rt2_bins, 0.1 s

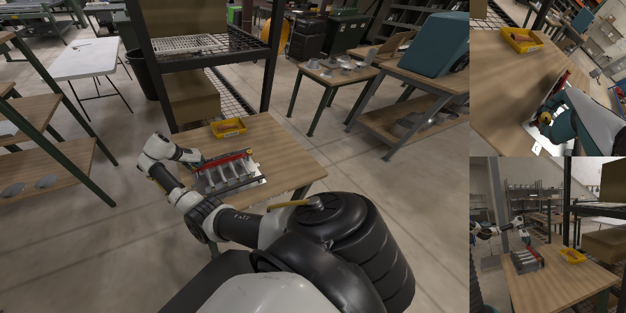R 540 -252 83, 0 0 -100, -16 -99 0, 18, tips 16 30 124, 24 63 125, 6 63 125, -10 42 56, -22 42 51. Base. Head -42 47. Camera 52 -56 682, 50 -46 -73, -67 -74 0

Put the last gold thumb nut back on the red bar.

0 127 129 128 128 128 128 246 128 128 128 128 128 128 128 128 128 128 128 128 128 128 128 128 128 128 128 128
